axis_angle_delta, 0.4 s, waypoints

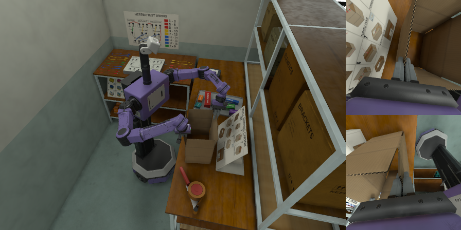R 508 -175 266, -6 36 -93, -85 -50 -14, 7. L 598 73 265, 10 -43 -90, -85 -50 15, 7. Base. Camera 927 -859 1276, -42 56 -72, 81 59 -1

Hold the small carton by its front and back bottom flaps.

right position: 0.1 0.3 0.1; rotation: -0.52 0.86 -0.01 2.3; gripper: 0.0
left position: -0.2 -0.3 0.0; rotation: 0.53 -0.85 -0.01 2.9; gripper: 0.0
base: 0.0 0.0 0.0
